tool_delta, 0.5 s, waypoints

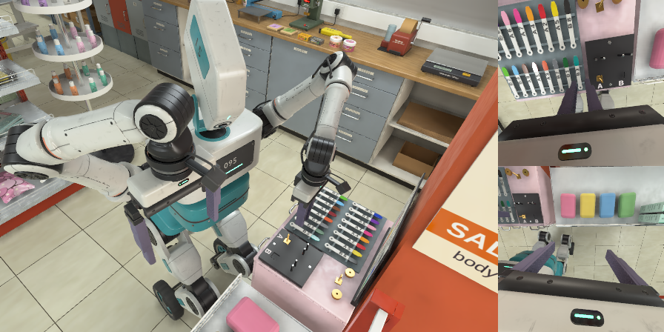R -94 478 338, 0 100 0, -72 0 -69, 128. L 200 718 574, 0 100 0, -60 0 -80, 20. Base. Camera 785, 4 67 74, 100 -6 0

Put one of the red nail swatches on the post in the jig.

R500500500500500500500 L506386515500499501500 B500500500
